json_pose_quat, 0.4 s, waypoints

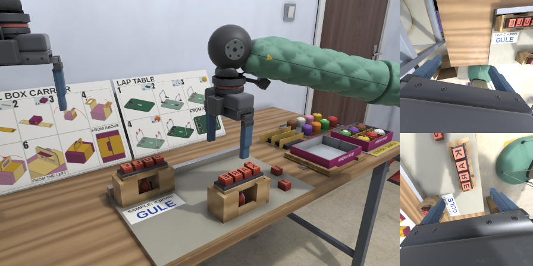R 671 74 977, 1 0 -100, -95 -30 -1, 105. L 681 456 1096, 0 0 -100, 0 -100 0, 110. Camera 122 310 1227, 89 -28 -35, -30 -95 -1
{"right": {"position": [0.671, 0.074, 0.977], "rotation": [0.003, -0.806, 0.592, -0.004], "gripper": 0.105}, "left": {"position": [0.681, 0.456, 1.096], "rotation": [0.001, 1.000, 0.000, -0.001], "gripper": 0.110}}

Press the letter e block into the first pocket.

{"right": {"position": [0.671, 0.073, 1.001], "rotation": [0.002, -0.806, 0.593, -0.002], "gripper": 0.110}, "left": {"position": [0.682, 0.456, 1.096]}}
